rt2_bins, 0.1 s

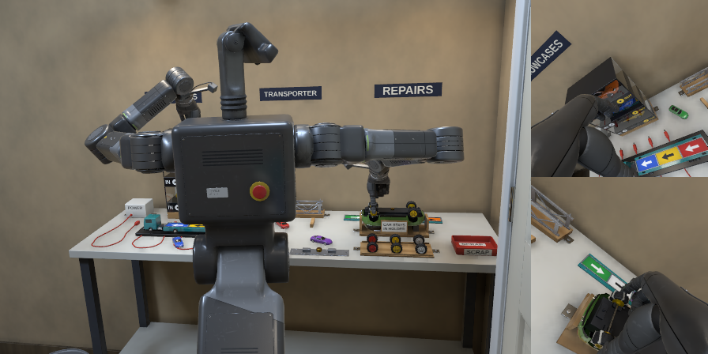R 461 -416 97, 0 0 -100, 99 -13 0, 61, tips 15 -6 125, 15 96 126, 7 43 71, -10 40 64, -22 39 58. L 475 194 365, 0 0 -100, -100 0 0, 96, tips 15 12 123, 21 -106 124, 4 -106 125, -13 -107 122, -28 -104 102. Base. Camera -1241 -144 669, 96 6 -26, 5 -100 -5

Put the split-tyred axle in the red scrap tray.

0 128 128 128 128 128 128 109 128 128 128 128 128 128 128 128 128 128 128 128 128 128 128 128 128 128 128 128 128 0 128 128 128 128 128 128 128 128 128 128 128 128 128 128 128 128 128 128
